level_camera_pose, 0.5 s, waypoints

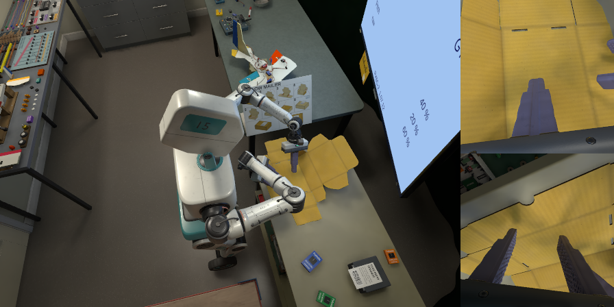R 149 1260 578, 56 82 -5, 31 -15 94, 61. L 258 1263 636, 2 82 -57, -96 -15 -25, 0. Base. Camera 1303, -6 86 51, 100 7 0
R537815395556582495531485594061 L564816409502582443404485475000 B500500500

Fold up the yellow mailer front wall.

R533814390537592488560486579036 L565825408502583444405484474000
